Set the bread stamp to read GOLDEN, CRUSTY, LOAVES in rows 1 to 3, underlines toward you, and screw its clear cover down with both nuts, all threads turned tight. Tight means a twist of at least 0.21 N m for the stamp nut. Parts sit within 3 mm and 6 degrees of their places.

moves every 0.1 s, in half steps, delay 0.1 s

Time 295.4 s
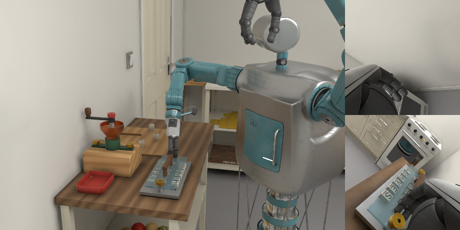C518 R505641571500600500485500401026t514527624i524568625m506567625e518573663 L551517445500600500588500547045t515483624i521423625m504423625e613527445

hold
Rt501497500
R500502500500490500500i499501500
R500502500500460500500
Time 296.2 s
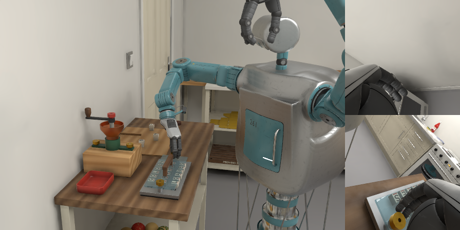C518 R504642571500600501550501413036t515521624i523572625m506572625e513574657 L551517446500600500588500547045t515483624i521423625m504423625e613527445

R500498498500388500500
R502500498500386500500
R502500498500386500500
R500500500500386500500e460498404
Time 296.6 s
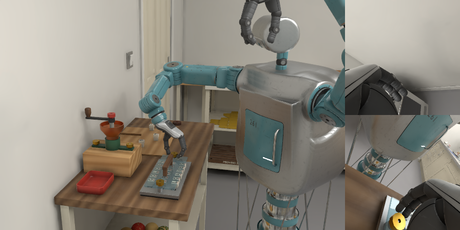C518 R505641571500600500597500478036t515521624i523572625m506572625e502576639 L551517445500600500588500547045t515483624i521423625m504423625e613527445

R500502500500386502500
R500500500500386502500e475486409
R500500500500386502500
R500500500500386502500e489484427
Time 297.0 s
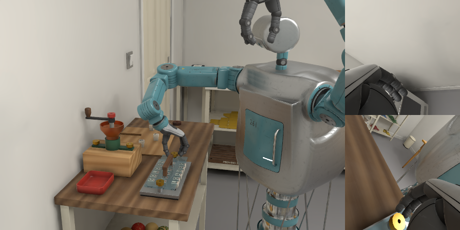C518 R505641571500600499582500557036t515521624i523572625m506572625e497574621 L551517445500600500588500547045t515483624i521423625m504423625e613527445

R502502500502388500500
R500500500502388500500t500504500i500496500m500497500e496486452
R500500500500388500500t500505500i500495500m500496500e500468459
R500500500500398500500m500496500e502460469
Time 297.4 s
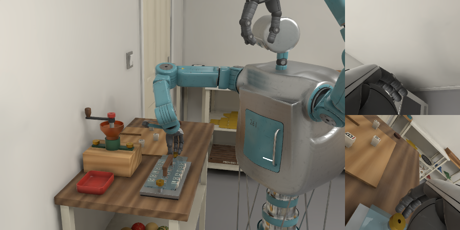C518 R505641571500600500515500599029t515525624i523568625m506569625e496570610 L551517445500600500588500547045t515483624i521423625m504423625e613527445

R502500500500434500500t500504500i500495500m500496500
R502500500500472500500t500503500i500495500m500496500
R500500500500496500500t500503500i500495500m500496500
R498500500500518500500t500501500i500501500m501496500
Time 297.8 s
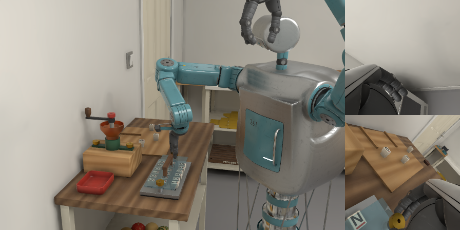C518 R505641571500600501495500600022t515527624i524565626m506564625e496567608 L551517446500600500588500547045t515483624i521423625m504423625e613527445

R500500500500560500500t500499500m501496500
R500502500500596500500t500502499i500497499m500499499e499514523
R498502498500610500500t502515496i499491498m499495497
R498500498500614500500t503526492i498486496m499489495e502512547
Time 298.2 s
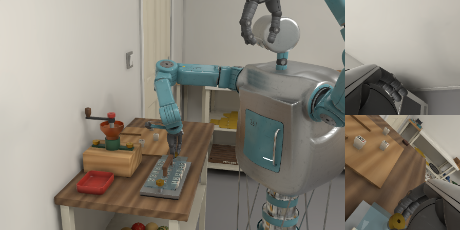C518 R505642571500600500559500581020t515529624i524563625m506564625e496569612 L551517445500600500588500547045t515483624i521423625m504423625e613527445

R500500500498614500500t504529489i498485495m499485493
R500500500500612500500
R500498500500612500500t503523492i498487496m500487495
R500498500500612500500t503519494i498489497m500490496e522506587
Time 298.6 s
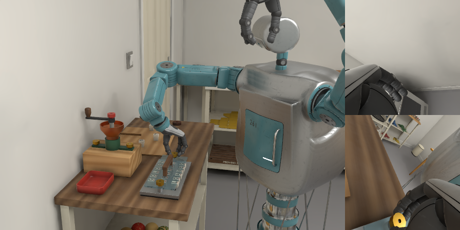C518 R505642571500600500598500522018t515530624i525563625m506563625e498572626 L551517445500600500588500547045t515483624i521423625m504423625e613527445

R498500502500614500500
R498500502500614500500t503523492i497488496m499489495
R498500502500612500500t504526491i497486495m499487495e544498595
R500500502500610500500t504527489i496485494m500486494
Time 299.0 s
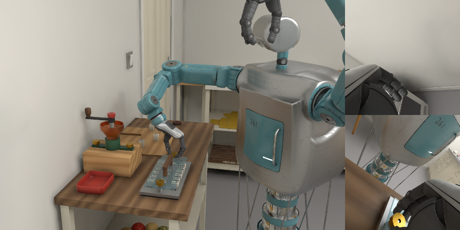C518 R505642571500600501582500443018t515530624i525563626m505563625e505573645 L551517445500600500588500547045t515483624i521423625m504423625e613527445

R500500502500608500500
R500500502500604502500
R500500502500592502500t504526490
R500500502498580500500e535496540
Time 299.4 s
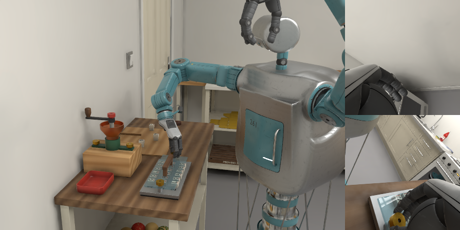C518 R505642571500600501514501401018t515531624i524563625m506563625e515573660 L551517445500600500588500547045t515483624i521423625m504423625e613527445

R502500500498570500500
R502498500500546502500
R502498500500520500500t503520493i498488496m499490496
R500498500500506500500t501507498i499496499m500496499
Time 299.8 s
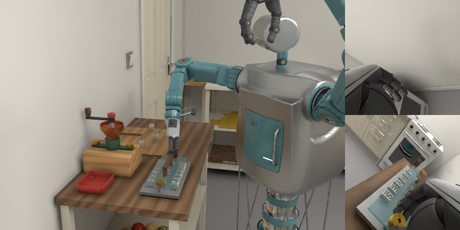C518 R505642571500600500486500401018t515530624i524563625m506563625e518573663 L551517445500600500588500547045t515483624i521423625m504423625e613527445

Rt500499500i500501500m500501500
Rt500499500i500502500m501501500
Rt500499500i500502500m500502500
Rt500499500i500502500m500502500
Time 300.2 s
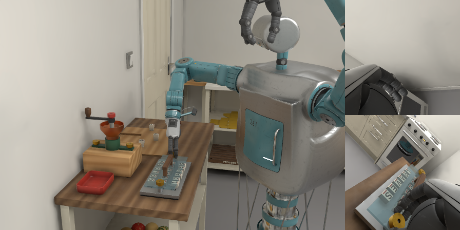C518 R505642571500600500485500401024t515527624i525566626m506566625e518573663 L551517445500600500588500547045t515483624i521423625m504423625e613527445

Rt500495500i499505500m500505500
Rt500493500i499506500m500507500
Rt500495500m500505500
Ri500502500
R500502500500484500500
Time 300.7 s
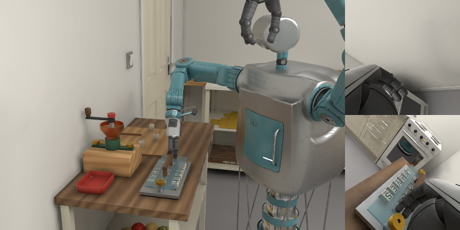C518 R505642571500600500485500401036t515522624i524572626m506572625e518573663 L551517445500600500588500547045t515483624i521423625m504423625e613527445

R500502500502456500500
R498500500502434500500
R498500498500418500500e468504466
R500500498498404500500
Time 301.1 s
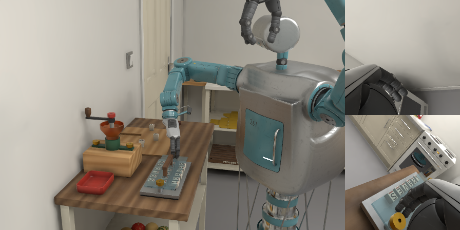C518 R504642571500600501528501404036t515522624i524572626m506572625e514573659 L551517445500600500588500547045t515483624i521423625m504423625e613527445

R502500498498394500500
R502498498500388500500
R502500498500386500500
R500500498500386500500e454500405
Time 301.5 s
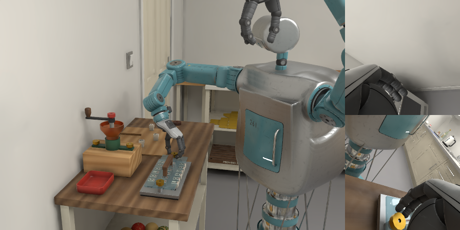C518 R505642571500600500588500452036t515522624i524572626m506572625e504575643 L551517445500600500588500547045t515483624i521423625m504423625e613527445

R500500500500386500500
R500500500500386502500e471494408
R500502500500386502500e477486411
R500502500502386502500
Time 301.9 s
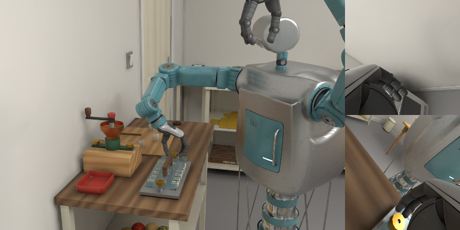C518 R505642571500600499594500533036t515522624i524572626m506572625e497573624 L551517445500600500588500547045t515483624i521423625m504423625e613527445

R500500500502386502500e489486429
R500500500500388500500
R500500500500388500500t500505500i500494500m500495500e497484458
R502500500500388500500e501476463
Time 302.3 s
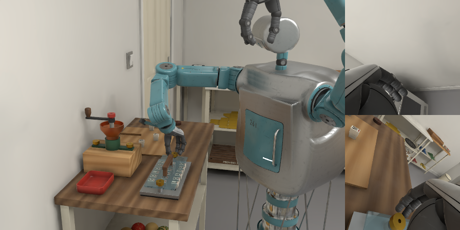C518 R505642571500600500549500587036t515522624i524572626m506572625e496571612 L551517445500600500588500547045t515483624i521423625m504423625e613527445

R502500500500404500500i500494500m500495500e502462471
R502500500500442500500t500504500i500494500m500495500
R500500500500478500500i500494500m500495500
R500500500500498500500t500500501i500499500m500495500
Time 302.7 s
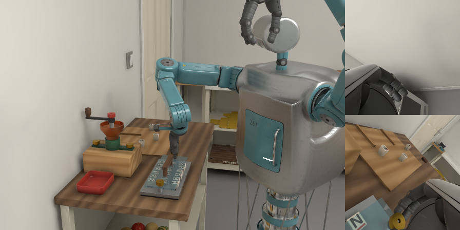C518 R505642571500600500494500600023t515527624i524565626m506565626e496566608 L551517445500600500588500547045t515483624i521423625m504423625e613527445

R500500500500526500500t500503499i499496499m500498499
R500500500500568500500t502516496i498491497m500494497
R500500498500600500500t502522493i498488496m500491495e499514525
R500500500500612500500t503522493i498488496m500490496
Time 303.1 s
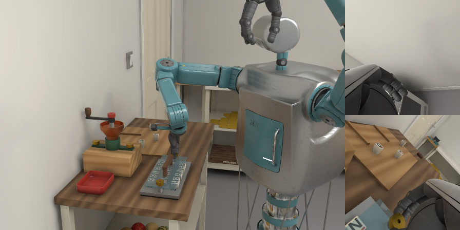C518 R505642571500600500525500597020t515528624i524563626m506564625e496568610 L551517445500600500588500547045t515483624i521423625m504423625e613527445

R500500500500614500500t503523491i498487495m500489495e502510549
R500500500500614500500t503526490i497486495m499487494
R498500500500614500500t504527490i497485495
R498500500500612500500m499487494
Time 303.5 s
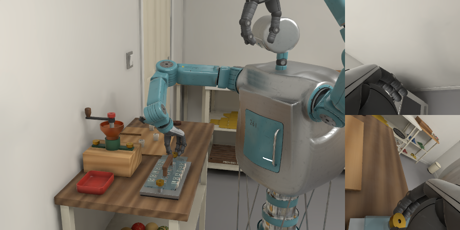C518 R505642571500600500589500546019t515529624i524562625m506563625e497571622 L551517445500600500588500547045t515483624i521423625m504423625e613527445

R500498500500612500500e522506587
R500500500500612500500
R500500500500614500500e538500594
R498500502500614500500t503521493i498488496m500490496
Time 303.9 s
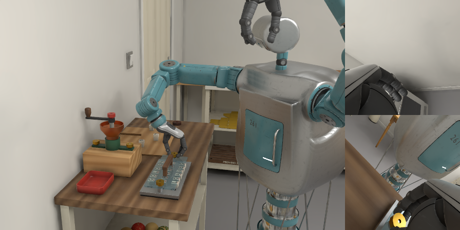C518 R505642571500600501590500457019t515530624i524562626m505563625e503572641 L551517446500600500588500547045t515483624i521423625m504423625e613527445

R498500502498610500500t503520493
R498500502498606502500t503522492i498487495m500489495e554496581
R498500502500600500500t504526490i497485495m500487495
R500500502500590500500t504526490i497485494m500487494
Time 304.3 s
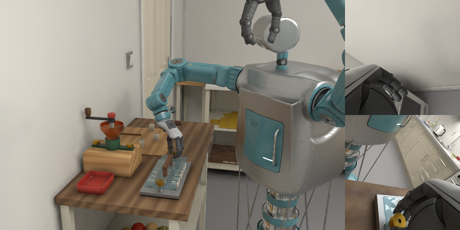C518 R505642571500600500534500406018t514530624i525563626m505563625e513572657 L551517445500600500588500547045t515483624i521423625m504423625e613527445

R500500502500580500500i497484494
R502498500500566500500
R500498500500540500500
R500498500500518500500t503517495i497490497m500491497e508512509
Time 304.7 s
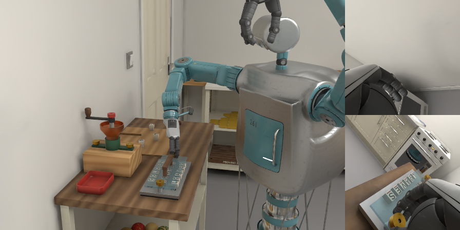C518 R505642571500600500490500401018t513530624i525562625m506563625e518573663 L551517445500600500588500547045t515483624i521423625m504423625e613527445

R500498500500506502500t501504499i499498499m500498499
Rt501499500i500501500m500501500
Rt501499500i500501500m500501500
Rt501499500i500502500m500502500
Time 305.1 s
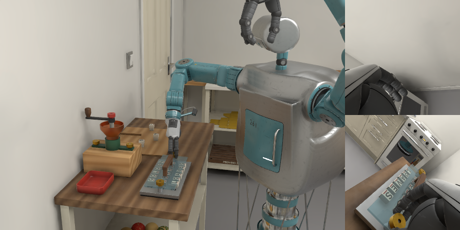C518 R505642571500600500485500401022t514528624i525564626m506565625e519574663 L551517445500600500588500547045t515483624i521423625m504423625e613527445

Rt500498500i500502500m500502500
Rt500494500i500508500m500507500
Rt501494500i499507500
Rt501496500m501504500
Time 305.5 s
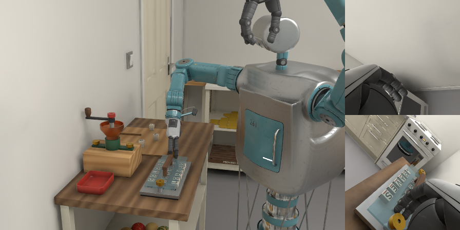C518 R505642571500600500485500401035t514522624i525572626m506572625e519574663 L551517445500600500588500547045t515483624i521423625m504423625e613527445

Ri499501500
R500502500500482500500
R500502500502452500500
R498500500502432500500
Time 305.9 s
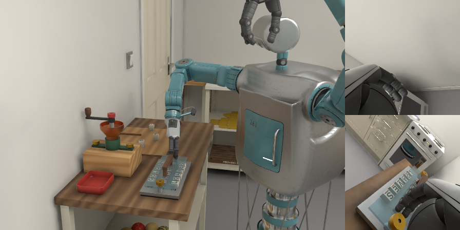C518 R505642571500600501507501400036t514522624i524572626m507572625e517574662 L551517446500600500588500547045t515483624i521423625m504423625e613527445

R498500500500416500500
R500500498498402500500
R502500498500392498500
R502498498500388500500
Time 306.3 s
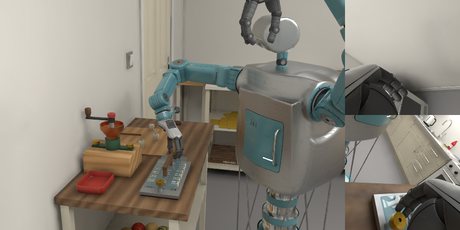C518 R505642571500600501563501423036t514522624i524572626m507572625e509574652 L551517446500600500588500547045t515483624i521423625m504423625e613527445

R502498498500386500500
R500500498500386500500
R500502498500386500500e462498406
R500502500500386500500
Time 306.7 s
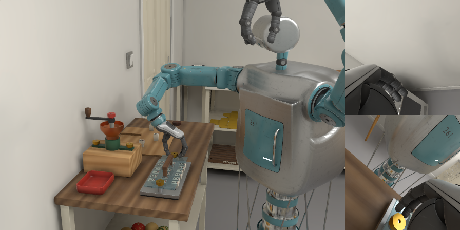C518 R505642571500600500600500494036t514522624i524572626m507572625e500576633 L551517445500600500588500547045t515483624i521423625m504423625e613527445

R500500500500386502500e478484413
R500500500500386502500
R500500500500388502500e490484433
R500502500500388502500
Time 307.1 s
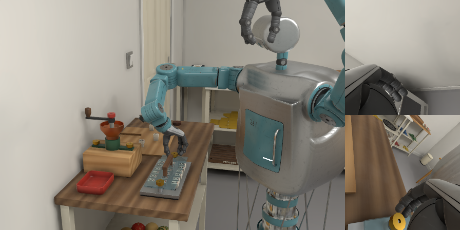C518 R505642571500600500572500570036t514522624i524572626m507572625e496573617 L551517445500600500588500547045t515483624i521423625m504423625e613527445

R500500500500386502500t501504501i500494500m500495500e498482451
R502500500500386500500e501462457
R502498500500410500500t500504500i500494500m500495500
R500500502502448500500t500505500i500494500m500495500
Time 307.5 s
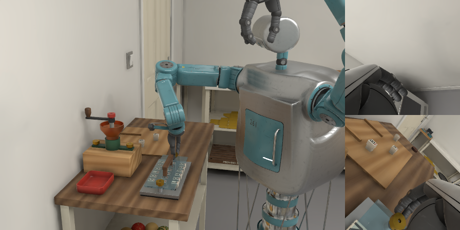C518 R505642571500600500503500600027t515525625i524566626m507567625e496568608 L551517445500600500588500547045t515483624i521423625m504423625e613527445

R500500500500480500500t500505500i500494500m500495500
R500500500500498500500t500502500i499499500m500495500
R500500500500530500500t500506499i499495499m500498499
R500502500500574500500t501517495i498490497m499493497e500508508
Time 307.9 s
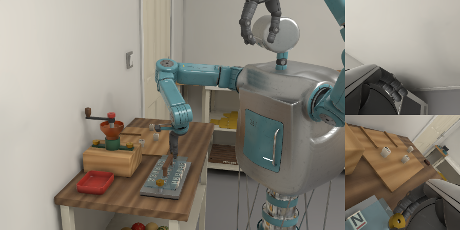C518 R505642571500600500509500600021t515527625i524563626m507564626e496568608 L551517445500600500588500547045t515483624i521423625m504423625e613527445

R500502500500602500500t503527490i498485495m499488494
R500500500500612500500t504530488i497484494m499486493
R500500500500614500500i497483494m499485494e502512549
R500500500500614500500t504529489
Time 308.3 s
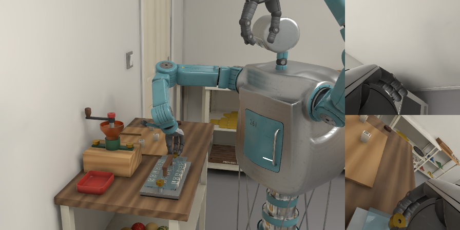C518 R505642571500600501578500562018t514530624i525562626m505563625e496570615 L551517445500600500588500547045t515483624i521423625m504423625e613527445

R500500500500612500500
R498500500498612500500t504526491i497485495m501488495
R500500502498614500500t504523492i497486495m501490496
R500500502500614500500t505522493e532502594
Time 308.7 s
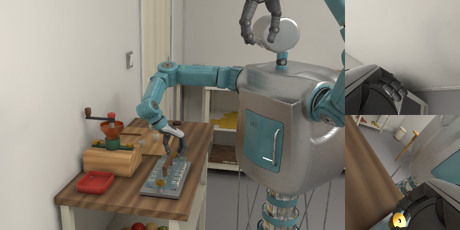C518 R505642571500600500600500494018t513530624i526561626m506562625e499573632 L551517445500600500588500547045t515483624i521423625m504423625e613527445

R498500502500612500500t505525491i496486495m500488495
R498500502500612500500t506528489i495484494m499487494
R498500502500610500500t506529489m499486494e551496587
R500500502500606500500
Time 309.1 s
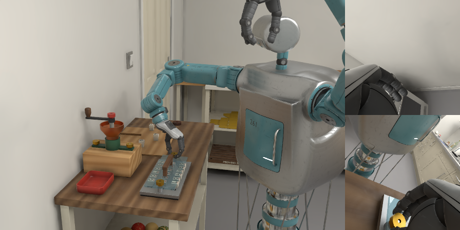C518 R505642571500600501564500423018t513530624i524562626m505562625e508573651 L551517445500600500588500547045t515483624i521423625m504423625e613527445

R500500502500600502500
R500500502500588502500
R500500502500578502500
R500500502498564500500
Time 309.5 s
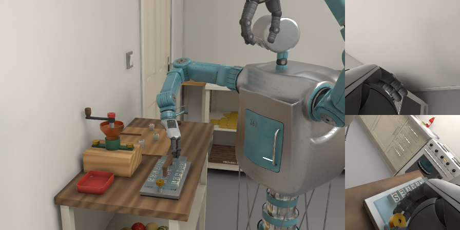C518 R505642571501600501497501400018t514530624i524562626m505562625e517573662 L551517445500600500588500547045t515483624i521423625m504423625e613527445

R500500500498538500500
R500500500500514502500t504518494i498489496m501492496
R500500500502504502500t501503499i500498499m500499499
Rt500499500i500501500m500501500
